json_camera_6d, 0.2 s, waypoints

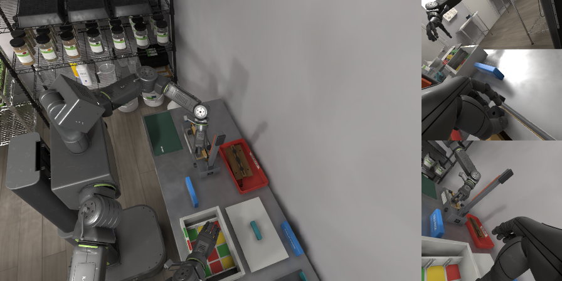R -23 343 912, 11 20 97, 37 -92 15, 81, tips 13 -11 103, 18 89 104, 3 89 105, -11 90 102, -24 88 86. L -66 46 1262, -7 59 80, 3 -80 60, 17, tips 20 -24 104, 26 -55 105, 2 -54 104, -9 -35 47, -18 -35 43. Base. Camera 1978, 7 -59 -80
{"right": {"position": [-0.023, 0.343, 0.912], "rotation": [-0.923, -0.343, 0.174, 0.369, -0.918, 0.149], "gripper": 0.081, "thumb": [0.013, -0.011, 0.103], "index": [0.018, 0.089, 0.104], "middle": [0.003, 0.089, 0.105], "ring": [-0.011, 0.090, 0.102], "little": [-0.024, 0.088, 0.086]}, "left": {"position": [-0.066, 0.046, 1.262], "rotation": [-0.997, -0.068, -0.036, 0.033, -0.801, 0.597], "gripper": 0.017, "thumb": [0.020, -0.024, 0.104], "index": [0.026, -0.055, 0.105], "middle": [0.002, -0.054, 0.104], "ring": [-0.009, -0.035, 0.047], "little": [-0.018, -0.035, 0.043]}, "base": [0.000, 0.000, 0.000]}

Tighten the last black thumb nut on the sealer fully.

{"right": {"position": [-0.023, 0.343, 0.912], "rotation": [-0.923, -0.343, 0.174, 0.369, -0.917, 0.149], "gripper": 0.081, "thumb": [0.013, -0.010, 0.104], "index": [0.018, 0.089, 0.104], "middle": [0.003, 0.089, 0.105], "ring": [-0.011, 0.090, 0.102], "little": [-0.023, 0.088, 0.086]}, "left": {"position": [-0.066, 0.045, 1.262], "rotation": [-0.997, -0.068, -0.038, 0.032, -0.802, 0.596], "gripper": 0.031, "thumb": [0.015, -0.017, 0.104], "index": [0.024, -0.061, 0.105], "middle": [0.003, -0.063, 0.104], "ring": [-0.009, -0.035, 0.049], "little": [-0.018, -0.034, 0.045]}, "base": [0.001, 0.000, 0.001]}
